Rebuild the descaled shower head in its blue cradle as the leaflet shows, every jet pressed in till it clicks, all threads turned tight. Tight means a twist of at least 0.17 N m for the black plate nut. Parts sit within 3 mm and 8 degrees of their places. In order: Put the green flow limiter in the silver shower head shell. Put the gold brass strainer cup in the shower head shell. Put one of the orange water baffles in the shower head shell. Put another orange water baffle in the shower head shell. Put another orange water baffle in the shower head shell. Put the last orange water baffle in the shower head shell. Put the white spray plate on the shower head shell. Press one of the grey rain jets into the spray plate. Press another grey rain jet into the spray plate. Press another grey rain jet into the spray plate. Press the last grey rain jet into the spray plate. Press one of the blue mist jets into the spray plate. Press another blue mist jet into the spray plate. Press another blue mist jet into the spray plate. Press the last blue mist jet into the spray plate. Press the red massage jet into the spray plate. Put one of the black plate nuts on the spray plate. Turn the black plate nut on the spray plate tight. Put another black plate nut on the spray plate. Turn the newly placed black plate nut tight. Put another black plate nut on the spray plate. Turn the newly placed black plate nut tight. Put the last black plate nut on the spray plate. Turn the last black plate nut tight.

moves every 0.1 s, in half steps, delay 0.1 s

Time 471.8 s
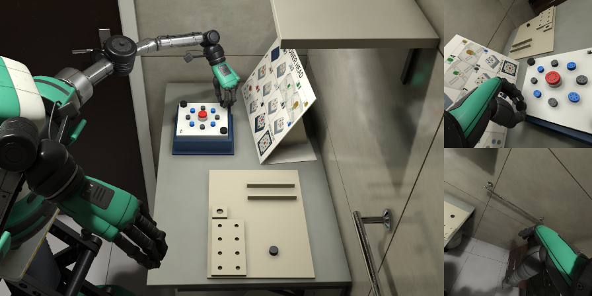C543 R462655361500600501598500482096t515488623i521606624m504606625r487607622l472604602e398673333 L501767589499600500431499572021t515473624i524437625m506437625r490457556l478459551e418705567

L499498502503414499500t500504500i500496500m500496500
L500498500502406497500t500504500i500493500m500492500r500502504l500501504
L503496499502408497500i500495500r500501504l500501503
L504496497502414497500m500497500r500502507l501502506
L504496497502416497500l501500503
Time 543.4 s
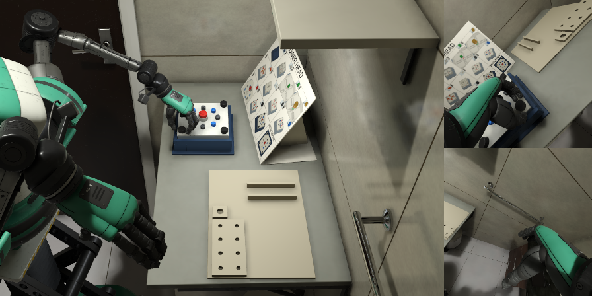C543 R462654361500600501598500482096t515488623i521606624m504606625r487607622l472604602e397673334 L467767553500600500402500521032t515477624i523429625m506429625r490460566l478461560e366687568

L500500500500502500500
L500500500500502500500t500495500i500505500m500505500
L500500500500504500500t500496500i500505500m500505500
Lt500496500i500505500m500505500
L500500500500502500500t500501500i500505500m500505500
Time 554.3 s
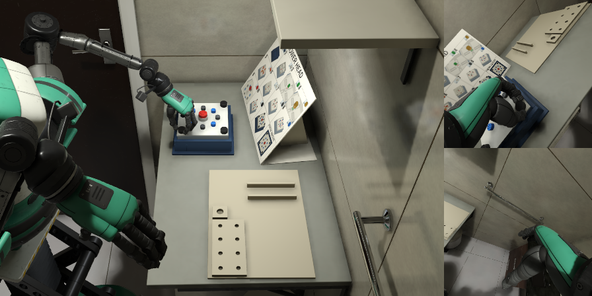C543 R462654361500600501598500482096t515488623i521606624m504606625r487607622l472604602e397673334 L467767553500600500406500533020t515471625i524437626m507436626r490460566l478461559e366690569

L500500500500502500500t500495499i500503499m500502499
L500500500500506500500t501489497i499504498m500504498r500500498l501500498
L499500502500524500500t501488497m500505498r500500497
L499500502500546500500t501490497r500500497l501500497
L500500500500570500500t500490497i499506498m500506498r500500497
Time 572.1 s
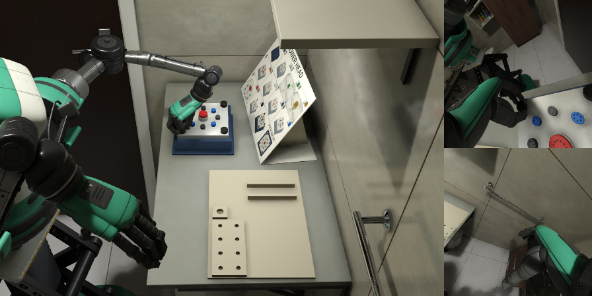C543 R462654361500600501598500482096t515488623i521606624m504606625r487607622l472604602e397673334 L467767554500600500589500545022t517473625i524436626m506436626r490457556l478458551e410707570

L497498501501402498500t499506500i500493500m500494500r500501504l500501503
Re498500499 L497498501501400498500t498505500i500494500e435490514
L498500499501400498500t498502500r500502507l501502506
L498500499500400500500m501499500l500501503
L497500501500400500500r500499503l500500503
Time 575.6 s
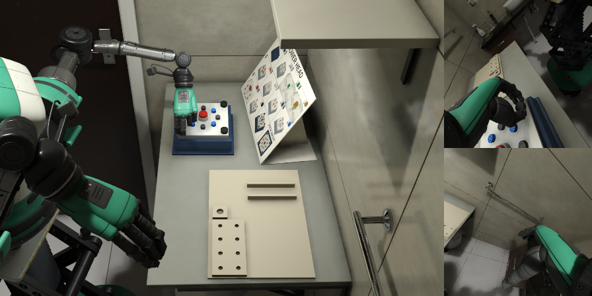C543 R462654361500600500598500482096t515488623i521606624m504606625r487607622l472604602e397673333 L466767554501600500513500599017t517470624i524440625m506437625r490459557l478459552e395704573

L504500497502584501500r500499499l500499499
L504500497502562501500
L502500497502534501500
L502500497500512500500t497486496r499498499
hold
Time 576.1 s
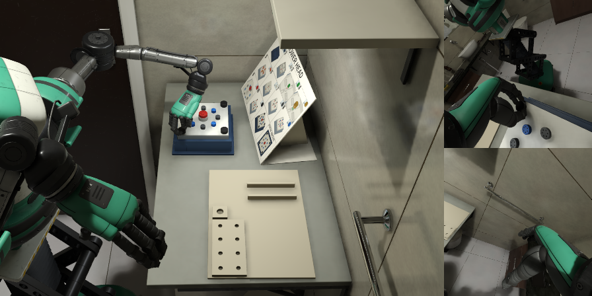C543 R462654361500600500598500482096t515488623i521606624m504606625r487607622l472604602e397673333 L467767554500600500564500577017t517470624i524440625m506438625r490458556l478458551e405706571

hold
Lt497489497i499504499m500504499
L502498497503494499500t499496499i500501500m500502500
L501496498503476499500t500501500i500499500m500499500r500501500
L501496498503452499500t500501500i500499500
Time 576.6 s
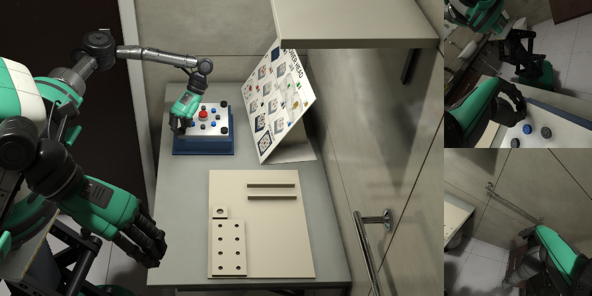C543 R462654361500600500598500482096t515488623i521606624m504606625r487607622l472604602e397673333 L467767554500600500559500581019t517472625i525438625m506437626r490457556l478458551e404706572

L501498498503424499500t500502500i500498500m500498500
L498498499501404498500t500502500i500498500m500498500e423492512
L498498499500394500500t500505500i500493500m500494500r500500501l500501501
L498500499500392500500t499504500r500501502
L497500501501392498500i499495500m500496500r500501506l501502505
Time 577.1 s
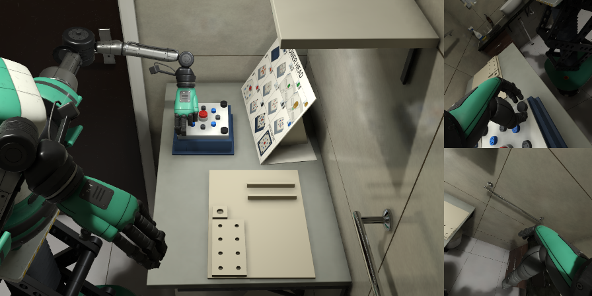C543 R462654361500600500598500482096t515488623i521606624m504606625r487607622l472604602e397673334 L467767553499600500479499598030t517477625i524432625m506431625r490458557l478459552e385703574

L497500501501392498500t499500500r500501504l501501503
L498500499501394498500t499500500l501502504
L498500499501398498500r500502503l501501503
L500498500502416497500r500502503l501501503e458448481
L500498500501436498500r500501503
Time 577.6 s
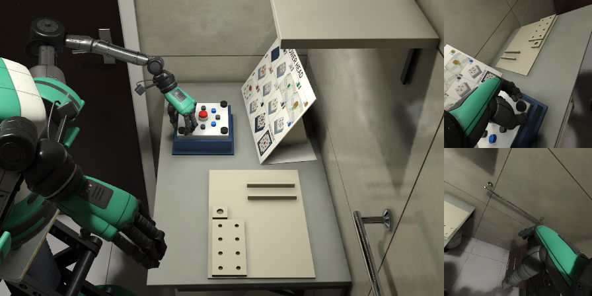C543 R462654361500600500598500482096t515488623i521606624m504606625r487607622l472604602e397673334 L467767553499600500410499543033t516477625i524430625m506430625r490461563l479462558e367692570

L501500498501462498500l500500501
Lr500499501l500500501
L500500500500496500500r500499501
Lr500499501l500499501
hold
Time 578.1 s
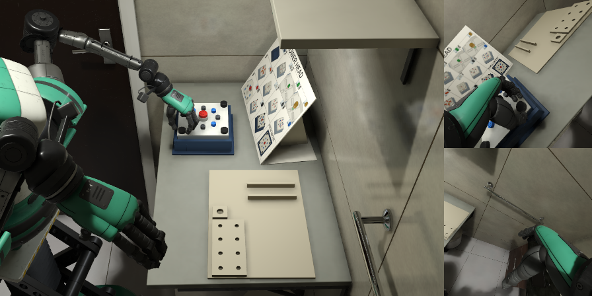C543 R462654361500600500598500482096t515488623i521606624m504606625r487607622l472604602e397673334 L467767553499600500404500526033t515477625i524430625m506430625r490460565l478461559e367687568

Lt500497500i500502500m500502500r500500501
L500502500500502500500t500494500i500505500m500505500
L500504500m500505500
L500504500500504500500t499494500i500505500m500505500
Lt499495500i500505500m500505500
L500500500500502500500t499500500i500505500m500505500
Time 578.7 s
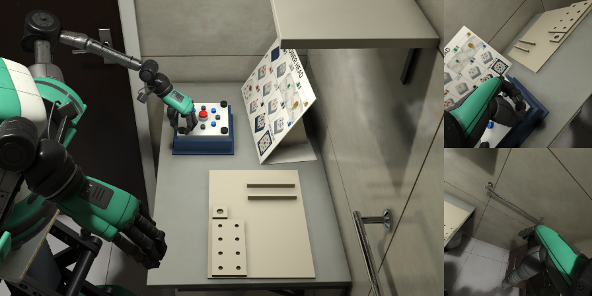C543 R462654361500600500598500482096t515488623i521606624m504606625r487607622l472604602e397673334 L467767553500600500404500528020t515471625i524436625m506436626r490460566l478461560e367688569

L499500502500502500500t500500499i500505500m500500499
L499500502500504500500t501492498i500502499m500504498
L497500501500504500500t501483496i499505498m500507497r500500497l501500498
L500500500500520500500t501481495i499506497m500509497
L500500500500540500500t501484495m500508497r500500497l501500497
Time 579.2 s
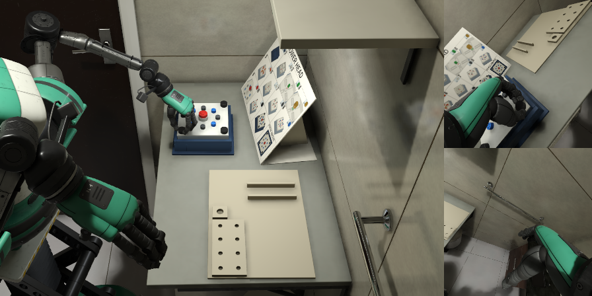C543 R462654361500600501598500482096t515488623i521606624m504606625r487607622l472604602e397673334 L467767553499600500406499535017t516469625i524438625m506436626r490460564l479461558e367690569

L500498500500564500500t501484495i499507498m500509497r500500497
L500498500499580502500r500500497l501500498
L501498498497588501500t500484495i498508498m500509496r500500497l500500498
L501498498498592499500t500483494m500510496r500500497l500500498
L501498498500592500500t500480493i498509497m499511495l500500498
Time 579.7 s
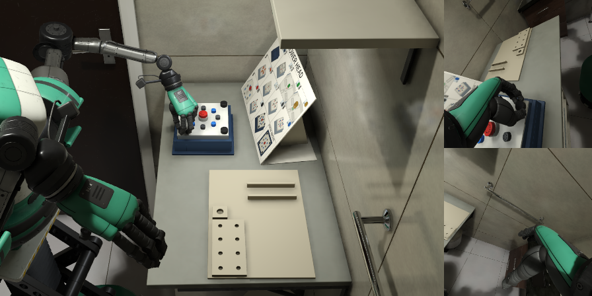C543 R462654361500600500598500482096t515488623i521606624m504606625r487607622l472604602e397673334 L467768554500600500452500588016t516469625i524439625m506437625r490460560l479461555e378700573

L501498498500590500500t500479493r500499497l500499498
L501498498500578500500l500499498
L501498498500564500500m500509496l500499498
L501498498500540500500
Lt497479493r500499499l500499499
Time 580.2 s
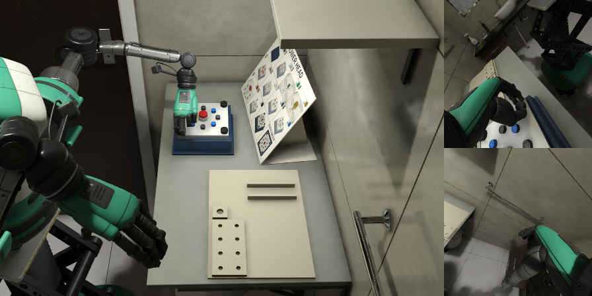C543 R462654361500600500598500482096t515488623i521606624m504606625r487607622l472604602e397673334 L467768554500600500513500599016t519469625i523439625m505438625r490459557l478459552e393704573

L501498498502502501500
hold
Lt496482494i499508497m500507497r499499500
L498498499t498492498i500503499m500503499r500499500
L498496499t500501500i500499500m500499500r500501500
L498494499502498501500t500501500m500499500r500501500
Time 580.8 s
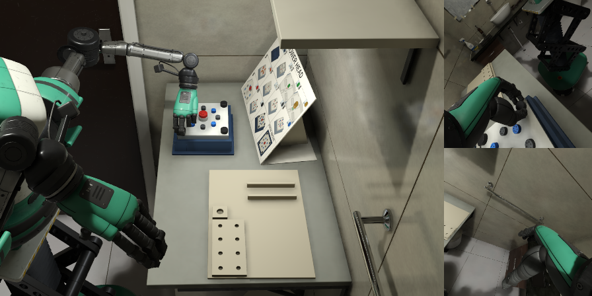C543 R462654361500600500598500482096t515488623i521606624m504606625r487607622l472604602e397673334 L467767554500600500514500599018t519471625i524438625m505438625r490458556l478459551e394704573

L498494499502494501500t500501500i500498500m500498500
L500496500500464500500t500501500i500498500m500498500
L500498500501426498500t499504500i500496500m500496500r500500501l500500501e433492502
L497500501501402498500t497509499i500491500m500491500r500500503
L497498501501396498500t497507499m501492500r500501504l501502505
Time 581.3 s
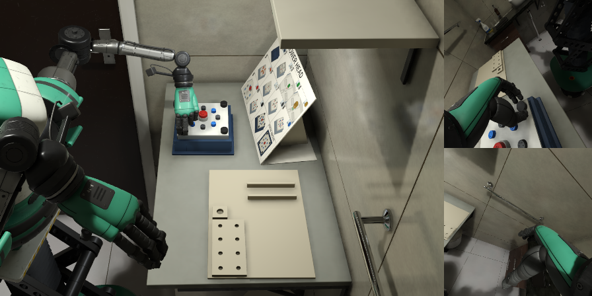C543 R462655361500600500598500482096t515488623i521606624m504606625r487607622l472604602e397673334 L467767554499600500468499595029t518476625i524432625m505432625r490459557l478459552e382702573

L498498499501396498500r500501507l500501503
L499500497501400498500t498500500l501503504
L501502498501430498500r500500504l501502503
L500506500499470497500l501501503
L502508501500492500500r500500502
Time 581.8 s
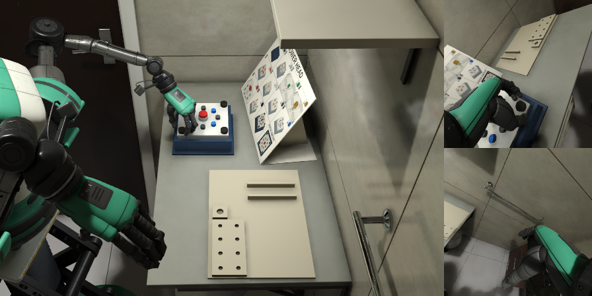C543 R462654361500600501598500482096t515488623i521606624m504606625r487607622l472604602e397673334 L467767553500600500415500553038t515480624i524427625m506427625r490460565l479462558e368694570

L500508500500498500500
L500504500500498500500l500499501
hold
hold
hold
L499500502500502500500t500498500i500502500m500501501
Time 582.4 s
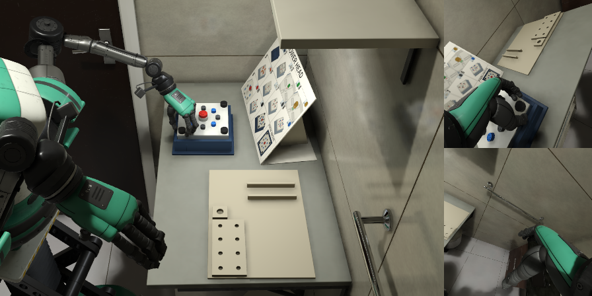C543 R462654361500600501598500482096t515488623i521606624m504606625r487607622l472604602e397673334 L467768553500600500414500551037t515479624i524427625m506427625r490460566l479461559e369694570

L500498500t500495500i500505500m500504501
L500498500500502500500t500495500m500505500
L498498499500504500500t500495500i500505500m500506500
Lt500495500i500505500m500506500
L500500500500502500500t500496500i500505500m500505500
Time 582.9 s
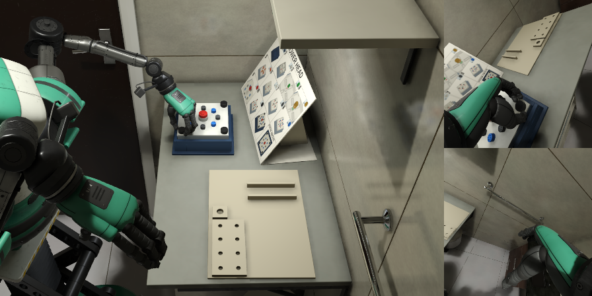C543 R462654361500600501598500482096t515488623i521606624m504606625r487607622l472604602e397673334 L467768553500600500415500553026t515474624i524433625m506433626r490460566l479461559e368694570

L500500500500502500500t500496500i500505500m500506500
L500500500500504500500t500501500i500505500m500501500
Lt500501500i500505500
L500500500500502500500t500495498i500502499m500504498
L500500500500502500500t501485496i499505498m500508497r500499498l500500499
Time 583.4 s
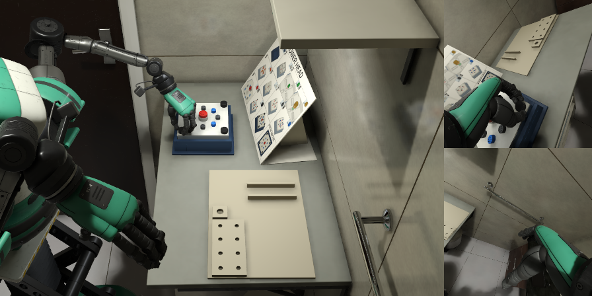C543 R462654361500600501598500482096t515488623i521606624m504606625r487607622l472604602e397673334 L467768553500600500417500555020t515473625i524439626m506436626r490460566l479461559e369694570

L499500502500508500500t501481494i498507497m500510496r500500497l500500497
L499498502499532502500t501482495i498508497r500500497l501500497
L500498500499558502500r500500497
L500498500500572500500r500500497l501499498
L500498500500574500500t498482494r500500497l500500498
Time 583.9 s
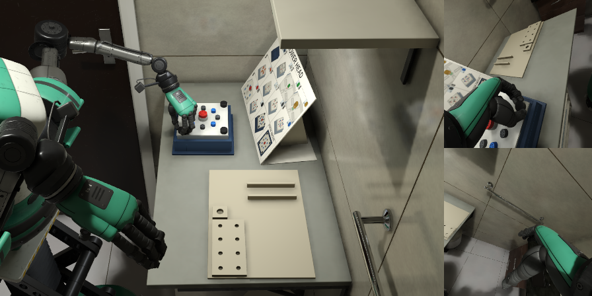C543 R462654361500600500598500482096t515488623i521606624m504606625r487607622l472604602e397673334 L467768554500600500436500577016t519470624i523439625m506439625r490460562l479461556e375699572

L501498498500574500500t495480493i499510497m499508497r500500497l500500498
L501496498500574500500t493478492i499512496m499509496r500500497l500500498
L500496500500576500500t492477491m500509496l500499498
L500498500499570502500t492478492i498512496r500499498l500499498
L501498498499544502500t489479492
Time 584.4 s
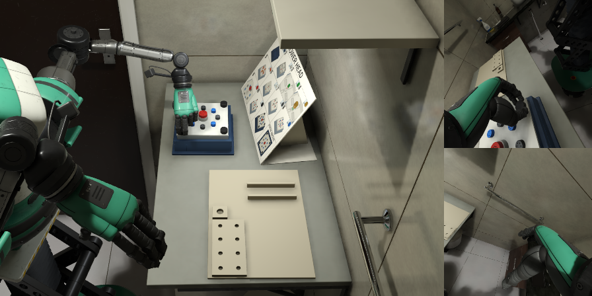C543 R462654361500600500598500482096t515488623i521606624m504606625r487607622l472604602e397673334 L467768554500600500499500600013t525468624i524439625m505441625r491460558l479460553e391703574

L499498497502518501500t485479492l500499499
Lr499499499
Lt484478491l500499499
Lt492484495i499510497m500505498
L496496500t495494499i500503499m500502499r501500500
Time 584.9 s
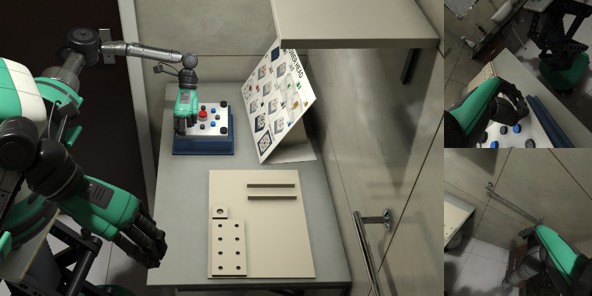C543 R462654361500600500598500482096t515488623i521606624m504606625r487607622l472604602e397673334 L467768554500600500512500599013t524468624i524439625m505441625r490459557l478458551e393704573

L496494500500498500500t500501500i500499500m500499500l500501501
L496494500t500501500m500498500
L496492500502492501500t500502500i499498500m500497500
L498494499502456501500t500502500i500498500m500498500e462500502
L498498499502418501500t498505500i500494500m500493500r500501502l501500501
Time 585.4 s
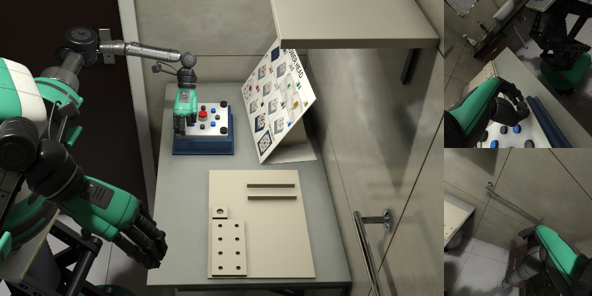C543 R462654361500600500598500482096t515488623i521606624m504606625r487607622l472604602e397673334 L467767554499600501498499600020t525472624i524436626m505438625r491459557l478459552e389703574

L498500499501400498500t494507500i500494500m501492500r499501502l500500502
L497500501501396498500t493504500i500495500r499501506l501501505
L500498500501394498500t494502500r499500504
L501498498499400497500t496500500m501499500r500500503l500500503
L501498498499438497500t497500500m501499500r500500502l500500502
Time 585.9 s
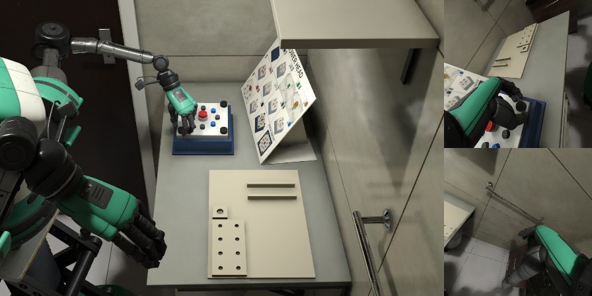C543 R462654361500600500598500482096t515488623i521606624m504606625r487607622l472604602e397673333 L466767554499600500419499558032t517477624i524430626m506430625r490460563l479460557e369696571

L501498498499478497500r500500502
Lr500500502
Lr500500502l500500501
L499500502500500500500t500497500i500504500m500503500l500501502
L500502500t500495500i500506500m500505500
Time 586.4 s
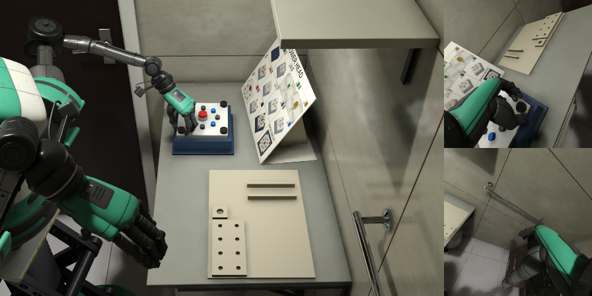C543 R462654361500600500598500482096t515488623i521606624m504606625r487607622l472604602e397673333 L467767554500600500413500550032t515477624i524430626m506430625r490460566l478460559e367694570

L500504500500502500500t500495500i500506500m500505500
L500504500t500496500i500506500m500505500
L500502500500502500500t499500500i500506500m500505500
L500500500500504500500i500506500m500505500
Li500506500m500501500
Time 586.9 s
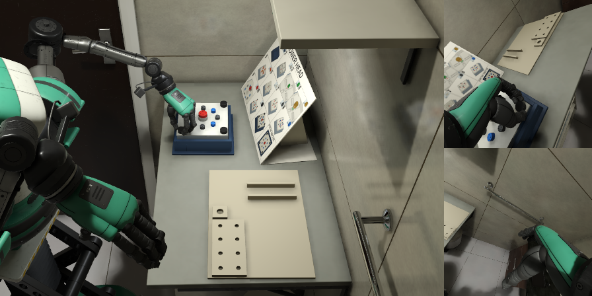C543 R462654361500600500598500482096t515488623i521606624m504606625r487607622l472604602e397673333 L467768553500600500415500552020t515473625i524439626m506437626r490460566l478461560e368694570

Lt500495499i499503499m500502499
L500500500502508501500t501485496i499506497m500506497r500499498l501499498
L499500502500534500500t502481494i498507496m499508496r500500497
L499500502500560500500r500500497l501500497
L500498500500572500500i498508498m500509497r500500497l500500497
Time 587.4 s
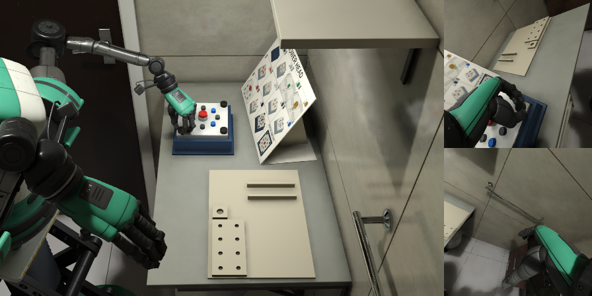C543 R462654361500600501598500482096t515488623i521606624m504606625r487607622l472604602e397673333 L467768554500600500429500570016t518470624i524441625m506438625r490460563l479460558e371698572

L500498500499574502500t498484495i499509497r500500497
L500498500499576502500t495484495i499510497r500500497l500500498
L500498500499576502500t493481494i498512496r500500497l501499498
L500496500500576500500t493478493i498513495m500508496l501499498
L500496500500572500500t492478492r500499497l500499498
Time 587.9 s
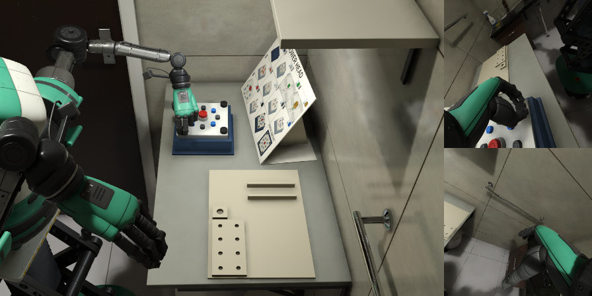C543 R462654361500600500598500482096t515488623i521606624m504606625r487607622l472604602e397673333 L467768554500600500490500599014t523469624i524441625m506440625r490460559l479460554e387703574

L500498500500546500500t490479492m500509495l500500498
Lt487480493m500509496l500500498
hold
Lt485480492i497511496r499499499l500499499
Lt494486495i498508497m500507497
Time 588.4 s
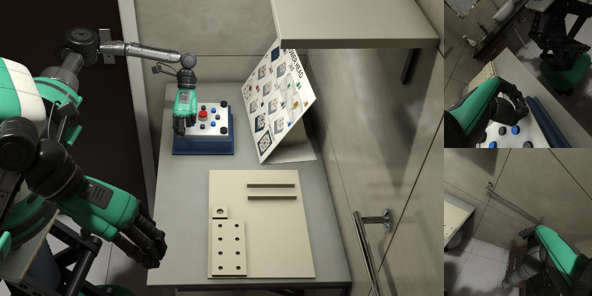C543 R462654361500600501598500482096t515488623i521606624m504606625r487607622l472604602e397673333 L466768554500600500510500600011t522467624i524444624m506439625r490459557l479459551e392704573

L503496502t498496499i500501500m500503499r500499500
L503496502502498501500t502501500i501498500m500501499r501501501l500501501
L502494501t502502500i501498500m500500499
L500494500500490500500t501502500i500498500m500500499
L499494502501454498500t500503500i500498500m500499499e458498502
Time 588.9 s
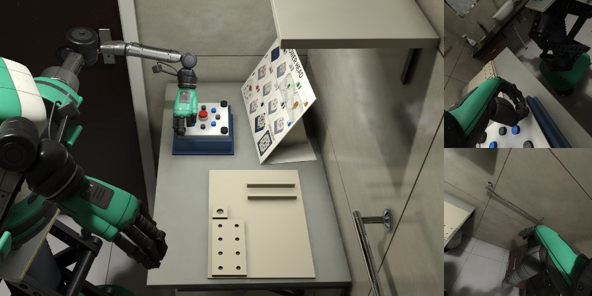C543 R462654361500600500598500482096t515488623i521606624m504606625r487607622l472604602e397673333 L467767554499600500507500600016t525470624i525440625m506437625r491459557l478460552e392703574

L499498502503418499500t498506500i500492500m500495500r500500501l501500501
L498500499501400498500t494507500i500489500m500492500r499500504l501502502
L498500499500396500500t492505500i499491500r499501504l501501505
L498498499500394500500i499496500r499500506l500501504
L501498498501400498500t496500500m500499500r500500504
